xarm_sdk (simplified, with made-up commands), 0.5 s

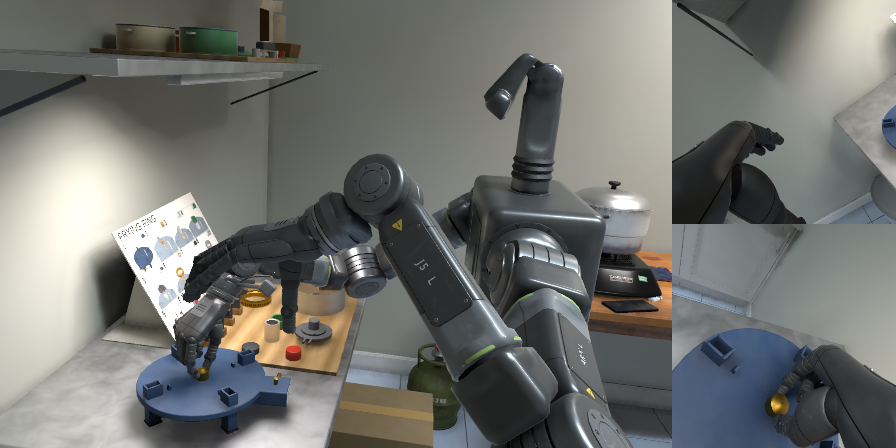R 551 62 934, 0 0 -100, 50 87 0, 8, tips 7 30 124, 18 62 125, 6 45 70, -10 41 62, -22 40 56. L 372 364 1222, 30 0 -95, -95 0 -30, 96, tips 15 12 123, 21 -106 124, 4 -106 125, -13 -107 122, -28 -104 102. Base. Camera 182 963 1510, 13 -95 -28, -99 -16 5
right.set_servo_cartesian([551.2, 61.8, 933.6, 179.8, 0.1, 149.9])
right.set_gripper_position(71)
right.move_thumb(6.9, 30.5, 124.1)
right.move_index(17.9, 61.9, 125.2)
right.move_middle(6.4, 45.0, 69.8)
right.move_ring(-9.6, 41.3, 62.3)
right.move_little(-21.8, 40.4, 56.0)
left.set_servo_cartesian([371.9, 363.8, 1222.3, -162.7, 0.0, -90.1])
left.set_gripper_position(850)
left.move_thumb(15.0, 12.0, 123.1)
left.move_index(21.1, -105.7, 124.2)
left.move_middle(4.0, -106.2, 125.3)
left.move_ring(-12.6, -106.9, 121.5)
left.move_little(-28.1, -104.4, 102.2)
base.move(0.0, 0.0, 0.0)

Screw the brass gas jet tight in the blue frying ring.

right.set_servo_cartesian([551.3, 60.8, 934.0, 179.8, 0.0, 149.7])
right.set_gripper_position(141)
right.move_thumb(18.0, 24.9, 124.8)
right.move_index(14.6, 68.6, 125.2)
right.move_ring(-9.6, 41.2, 62.0)
right.move_little(-21.7, 40.4, 56.1)
left.set_servo_cartesian([371.9, 363.4, 1222.4, -162.6, 0.0, -90.1])
base.move(-0.1, 0.0, 0.0)
